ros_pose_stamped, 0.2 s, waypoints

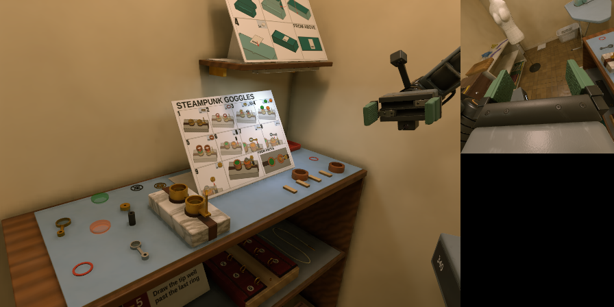R 317 -76 1172, 34 94 -7, 91 -35 -24, 94. Base. Camera 402 549 1291, 35 -86 -36, -92 -39 3
pose: {position: {x: 0.3168, y: -0.0760, z: 1.1716}, orientation: {x: -0.645, y: -0.345, z: -0.508, w: 0.455}}
gripper: {position: 0.0940}
base: {forward: 0.0000, left: 0.0000, turn_left: 0.000}

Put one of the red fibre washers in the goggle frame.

pose: {position: {x: 0.3168, y: -0.0750, z: 1.1716}, orientation: {x: -0.645, y: -0.345, z: -0.508, w: 0.455}}
base: {forward: 0.0530, left: 0.0022, turn_left: 0.089}
